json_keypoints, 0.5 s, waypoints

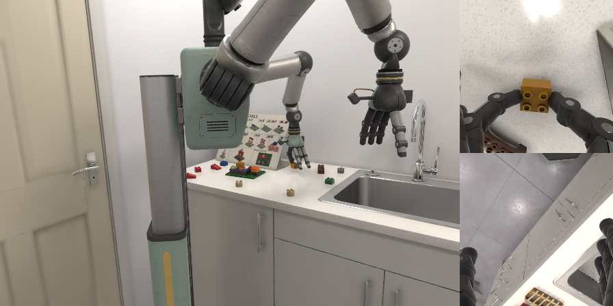R 463 -231 293, 0 0 -100, 0 100 0, 126, tips 0 -75 145, 23 74 147, 0 74 147, -23 74 147. L 444 567 44, 2 -3 -100, -32 95 -3, 25, tips 0 21 144, 23 -84 143, 0 -22 146, -23 -85 143. Base. Camera 24 -1033 468, 6 97 -22, 100 -7 -3
{"right": {"points": [462.9, -230.7, 413.2, 462.6, -304.0, 293.3, 462.7, -157.9, 293.1], "thumb": [0.0, -75.3, 145.1], "index": [23.0, 73.6, 146.7], "middle": [0.0, 73.6, 146.7], "ring": [-23.0, 73.6, 146.7]}, "left": {"points": [441.5, 570.7, 163.8, 436.8, 588.5, 43.1, 451.1, 546.2, 44.6], "thumb": [0.0, 20.9, 144.2], "index": [23.0, -83.9, 143.0], "middle": [0.0, -21.5, 145.8], "ring": [-23.0, -84.8, 142.6]}, "base": [0.0, 0.0, 0.000]}

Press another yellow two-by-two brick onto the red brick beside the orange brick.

{"right": {"points": [462.5, -231.4, 413.2, 462.4, -304.5, 293.2, 462.5, -158.4, 293.2]}, "left": {"points": [323.3, 565.6, 179.4, 317.7, 573.6, 58.9, 336.4, 550.1, 60.2], "thumb": [0.0, -5.2, 131.4], "index": [23.0, -82.0, 143.7], "middle": [0.0, 18.6, 123.9], "ring": [-23.0, -89.4, 140.3]}, "base": [0.0, 0.1, 0.000]}
